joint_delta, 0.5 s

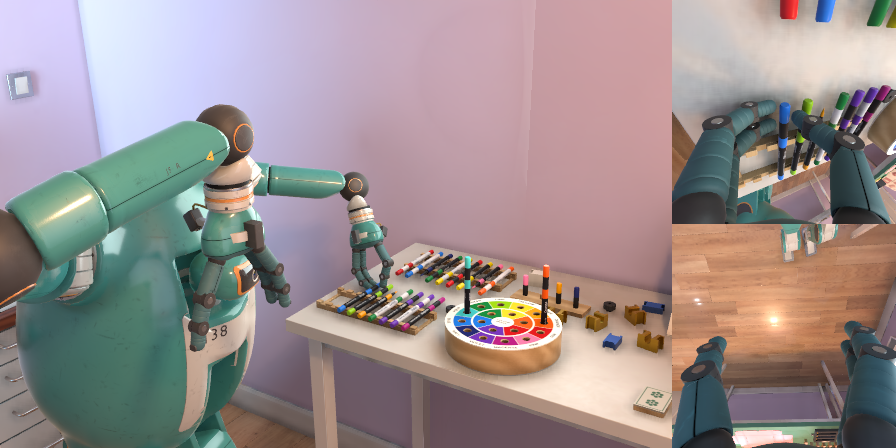R joints 107 77 -60 128 122 -99 0, 303 -189 334, 0 0 -100, 18 98 -1, 126, tips 0 -75 146, 12 74 147, -12 74 147. L joints -46 53 44 99 96 -72 132, 135 605 25, 33 -24 -91, 91 -17 38, 16, tips 0 17 145, 12 -17 146, -12 -16 146. Torso joints 478. Base. Camera 829 -924 764, -44 84 -33, 89 45 -5

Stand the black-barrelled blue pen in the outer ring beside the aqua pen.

L501500499499499501500490t500494500i500504500m500504500 B500500500
